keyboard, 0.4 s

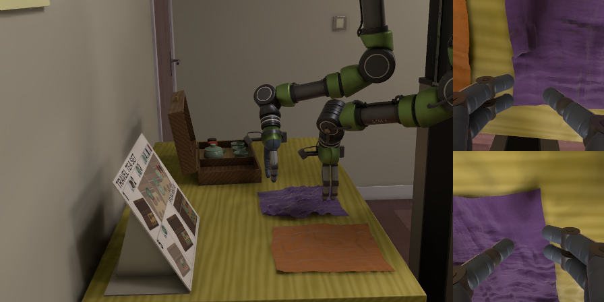R 125 554 1656, 2 100 -3, -4 3 100, 30, tips 0 -24 145, 12 23 147, -12 23 147. L 266 555 1489, -1 100 -4, 2 4 100, 30, tips 0 24 146, 12 -23 147, -12 -23 146. Base. Camera 619, -1 27 96, 100 3 0

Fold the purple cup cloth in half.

R> a11 s7 i1 q1 x1 L> d11 f1 w1 i1 q2 x1
